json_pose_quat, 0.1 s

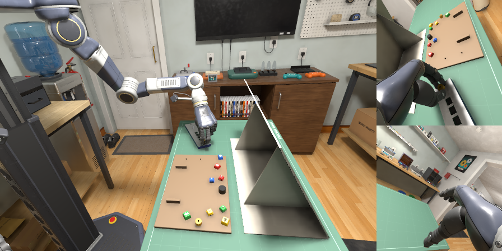R 484 -236 250, 64 -5 -77, 76 -5 64, 96, tips 15 -12 123, 21 106 124, 4 106 125, -13 107 122, -28 104 102. L 486 361 33, 0 1 -100, -64 76 1, 7, tips 15 -36 124, 24 -59 125, 5 -58 124, -10 -42 56, -22 -42 51. Base. Camera 734 -234 471, -40 77 -49, 90 43 -7
{"right": {"position": [0.484, -0.236, 0.250], "rotation": [0.250, 0.688, 0.640, 0.233], "gripper": 0.096, "thumb": [0.015, -0.012, 0.123], "index": [0.021, 0.106, 0.124], "middle": [0.004, 0.106, 0.125], "ring": [-0.013, 0.107, 0.122], "little": [-0.028, 0.104, 0.102]}, "left": {"position": [0.486, 0.361, 0.033], "rotation": [0.003, -0.343, 0.939, 0.004], "gripper": 0.007, "thumb": [0.015, -0.036, 0.124], "index": [0.024, -0.059, 0.125], "middle": [0.005, -0.058, 0.124], "ring": [-0.010, -0.042, 0.056], "little": [-0.022, -0.042, 0.051]}, "base": [0.000, 0.000, 0.000]}

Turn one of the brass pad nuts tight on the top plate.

{"right": {"position": [0.485, -0.236, 0.250]}, "left": {"position": [0.487, 0.362, 0.033], "rotation": [-0.003, -0.123, 0.992, 0.001], "gripper": 0.000, "thumb": [0.015, -0.045, 0.120], "index": [0.023, -0.054, 0.124], "middle": [0.005, -0.054, 0.122], "ring": [-0.011, -0.042, 0.056]}}
